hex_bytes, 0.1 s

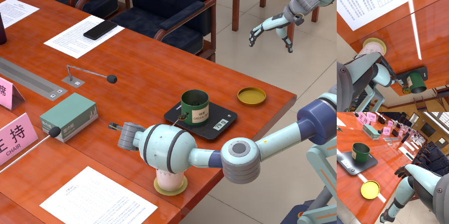R 308 1076 1661, 1 100 0, -92 1 40, 96, tips 15 -21 117, 21 115 119, 4 116 120, -13 115 117. L -63 1142 1299, 48 14 86, -7 -98 20, 0, tips 16 -41 123, 17 -53 125, 7 -45 63, -10 -44 56. Camera 2041, -3 63 78, 100 5 0

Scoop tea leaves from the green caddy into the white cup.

8008008008008008000008008008008008008008008008008008008007AF7CF7057F48447F1FF4800800800800800800800800800800800800
